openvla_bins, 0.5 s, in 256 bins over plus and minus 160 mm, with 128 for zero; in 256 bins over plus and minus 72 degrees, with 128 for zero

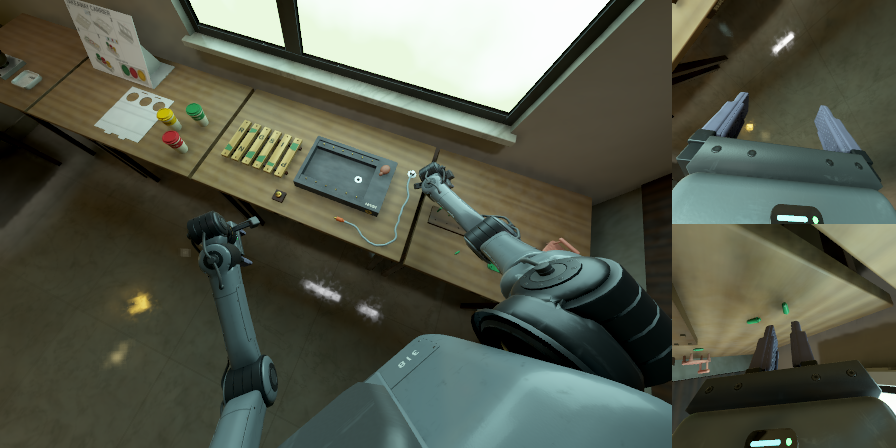R 495 -176 987, 68 5 73, -28 -90 33, 22. L -302 79 730, 1 33 94, 32 89 -31, 94. Base. Camera 914, 0 -34 -94

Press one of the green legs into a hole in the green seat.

128 128 135 128 128 128 59 128 128 128 128 128 128 255 128 128 128
